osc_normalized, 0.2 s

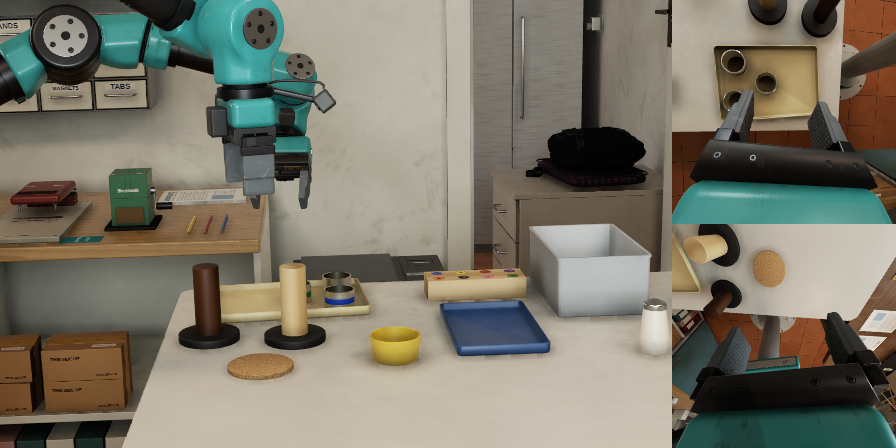R 617 -242 1069, 0 0 -100, 0 -100 0, 94. L 749 141 966, -25 -59 -77, -92 38 1, 68. Camera 319 -1616 1315, 28 94 -21, 96 -29 -3

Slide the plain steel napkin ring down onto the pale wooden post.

[0.000, 0.000, 0.000, 0.000, 0.000, 0.000, -1.00, 0.215, -0.118, -0.157, -0.161, 0.056, 0.265, -0.45]
